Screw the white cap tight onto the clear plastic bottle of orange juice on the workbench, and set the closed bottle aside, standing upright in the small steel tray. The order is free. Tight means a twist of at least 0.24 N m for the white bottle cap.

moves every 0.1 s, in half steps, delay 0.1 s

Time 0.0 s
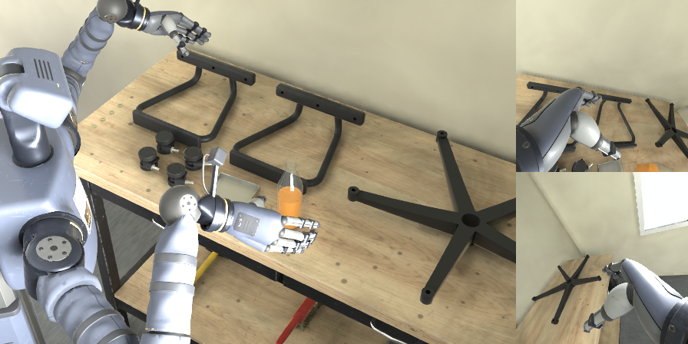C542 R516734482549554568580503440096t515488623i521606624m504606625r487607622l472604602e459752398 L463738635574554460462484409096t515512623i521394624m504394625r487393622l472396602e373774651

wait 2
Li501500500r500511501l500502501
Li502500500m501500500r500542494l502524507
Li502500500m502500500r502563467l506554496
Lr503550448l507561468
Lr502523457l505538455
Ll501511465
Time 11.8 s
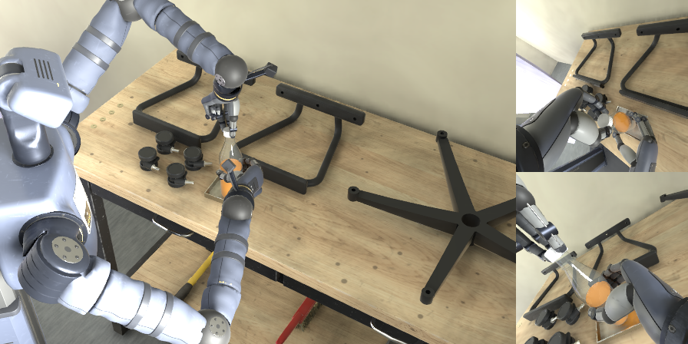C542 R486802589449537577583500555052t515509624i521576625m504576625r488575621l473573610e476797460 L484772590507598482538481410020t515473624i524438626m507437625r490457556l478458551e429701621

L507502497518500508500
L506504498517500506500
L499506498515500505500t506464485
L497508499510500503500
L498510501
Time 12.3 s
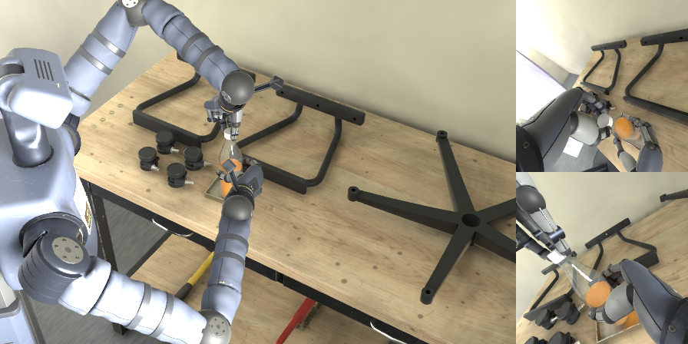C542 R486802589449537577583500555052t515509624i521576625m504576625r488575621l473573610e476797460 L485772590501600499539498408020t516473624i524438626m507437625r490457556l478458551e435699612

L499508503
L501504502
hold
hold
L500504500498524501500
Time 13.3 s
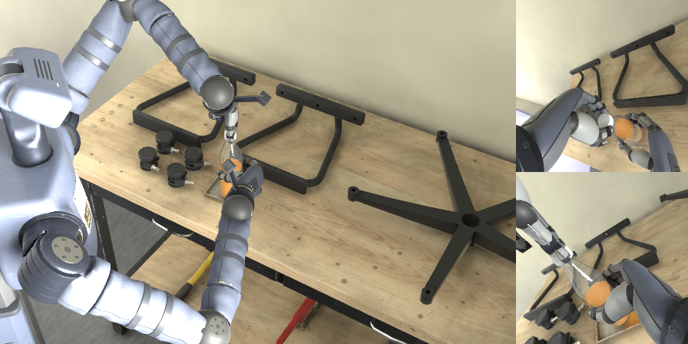C542 R486802589449537577583500555052t516510624i521577625m504576625r488575621l473573610e476797460 L485774590500600500486500401020t518474624i523438625m506438625r490457556l478458551e429699619

L501504502500608500500t501464485m500513494
L500506500500608500500e424546580
L500504500500606500500
L500504500500606500500t500464485
L500504500500598500500e439560552
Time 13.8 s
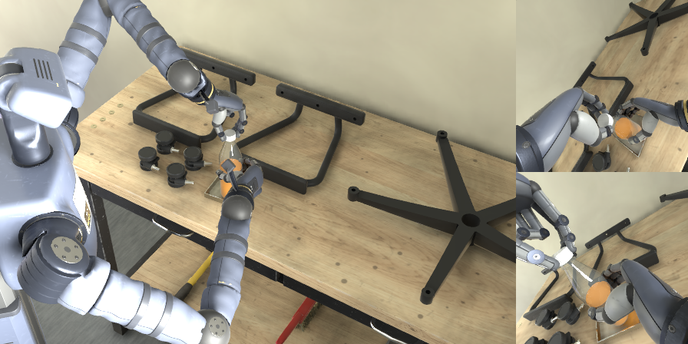C542 R486802589449537577583500555052t515509624i521577625m504576625r487575621l473573610e476797460 L485774589500600500409500459020t518473624i523438626m505439624r490457556l478458551e410709639

L498504501500590500500
L500504500500586500500t499465485e474560532
L500504500497586499500e494574528
L501504502498586501500e511576522
L500504504500588500500e525574514
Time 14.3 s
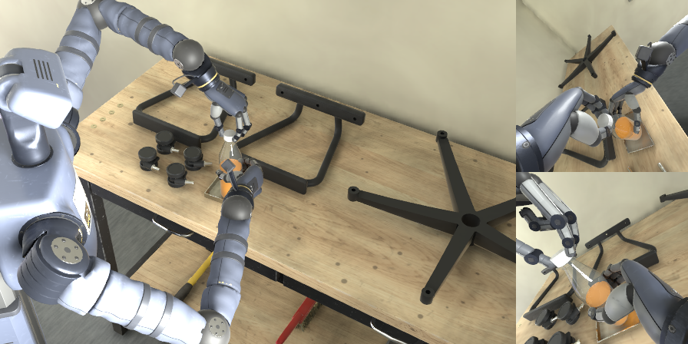C542 R486802589449537577583500555052t515509624i521576625m504576625r487575621l473573610e476797460 L485774589500600500410500543020t516473624i523438625m505438625r490457556l478458551e401725649

Rt498519498r500497500 L499504503500592500500
R502502499 L501504502498598501500
L500504500498604501500
L500504500500606500500
L501504502500608500500
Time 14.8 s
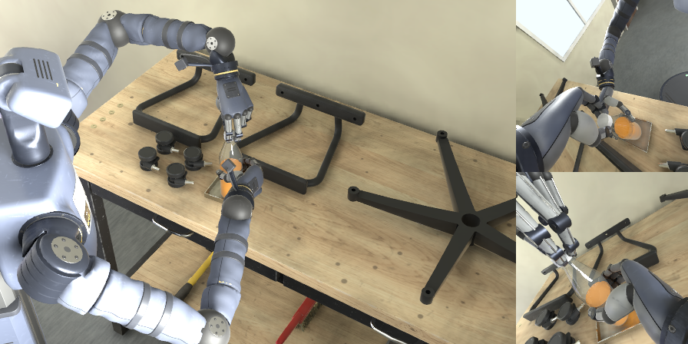C542 R486802589449537577583500555052t515509624i521576625m504576625r487575622l473573610e476797460 L485774589500600500477500597020t514473624i523438625m505437625r490457556l478458551e413737649

L501504502500608500500e585502453
L501504502500606500500e582486446
L501504502501606502500
L501504502503608501500e566488443
L501504502502602499500e547448445
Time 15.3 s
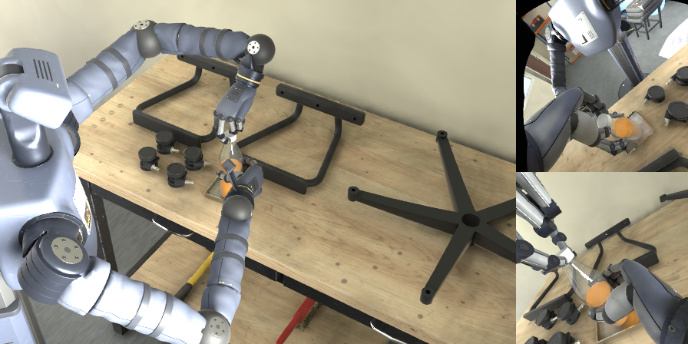C542 R486802589449537577583500555052t515509624i521576625m504576625r487575622l473573610e476797460 L484774589500600499570500572020t514473624i523438625m505437625r490457556l478458551e435737636

L501504502500592500500e528410441
L500504504501578502500e515416447
L500504506503554501500t493466486i498521492m501512495e507450465
R503500501t496519498i500490499m501494499 L503500501500480500500e497520514
Lt488466485
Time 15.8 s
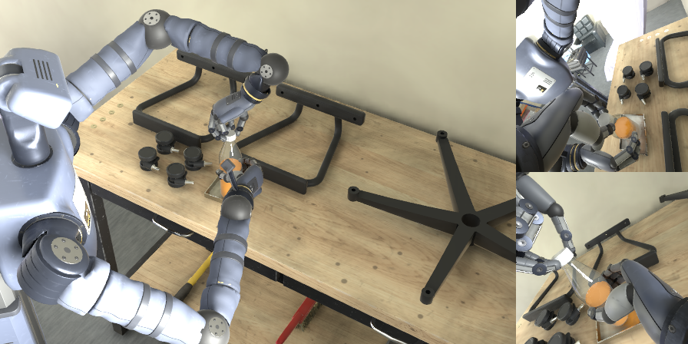C542 R486802589449537578584500555052t516509625i521576625m504576625r487574622l473573610e476798460 L484774589500600500600500504018t524472624i523437626m504440624r490457556l478458551e442720622

R501500502
hold
hold
L500502500500524500500t491466485i496520492m501514493e503480486
L499502503500548500500e505458470
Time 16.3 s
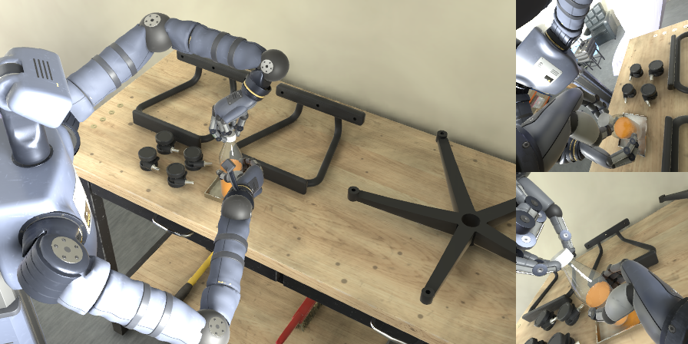C542 R486802589450538578584500555052t515509625i521576625m504576625r487574622l473573610e476797460 L484774589500600499598500521019t520472624i525437626m505438625r490457556l478458551e441725626

L501502502502556499500t489466485e506454465
L502502499502554499500e503464471
L500502500500534500500
R498500501500498500500 L499502503500514500500
Lt486466485
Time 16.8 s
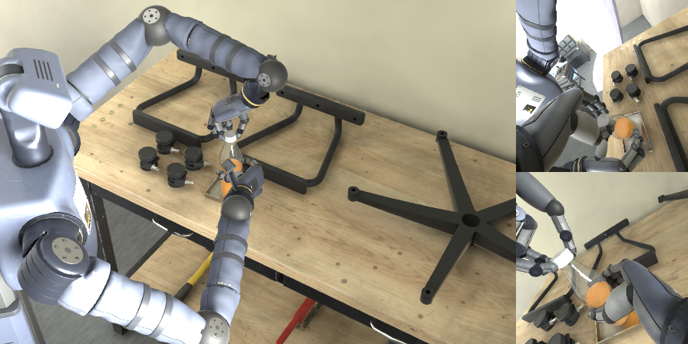C542 R486802589450537578584500554052t515508625i521575625m504575625r487574622l473573610e476798460 L484774589500600499598500481019t521472624i524438625m505438625r490457556l478458551e443716619

L500500500
Rt497515499i500493499m500497500 Lt492473490i498514495m500510496
Rt499505500i500498500m500499500r500499500 L502500499500496500500t495491498i500505499m500504499
R499500498t500499500i500501500m500501500r500501500l500501500 L500500500500488500500t500501500i500499500m500499500
Rt500498500i500502500m500502500r500502500l500503500 L500498500500486500500t499502500i500498500m500498500
